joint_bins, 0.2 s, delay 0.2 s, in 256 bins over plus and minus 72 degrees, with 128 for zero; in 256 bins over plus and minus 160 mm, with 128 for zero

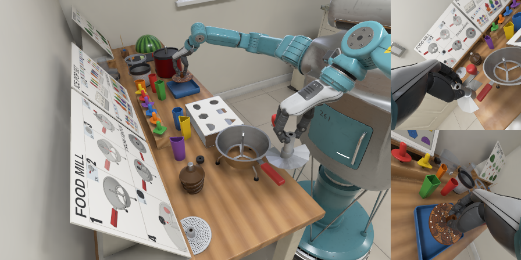R joints 145 110 -112 96 55 -79 40, 391 -699 884, 0 0 -100, 58 -81 0, 10, tips 15 32 125, 25 56 126, 6 59 125. L joints 135 31 -82 126 88 -88 83, 433 52 1032, 0 0 -100, -97 25 0, 13, tips 16 -33 125, 24 -60 125, 7 -61 126. Torso joints 163. Base. Camera 799 338 1404, -31 -71 -63, -89 45 -8

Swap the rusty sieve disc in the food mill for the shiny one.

127 129 125 127 128 133 129 0 128 128 128 128 128 128 128 128 128 128 128 128 128 128 128 128 0 128 128 128 128 128 128 128 128 128 128 128 128 128
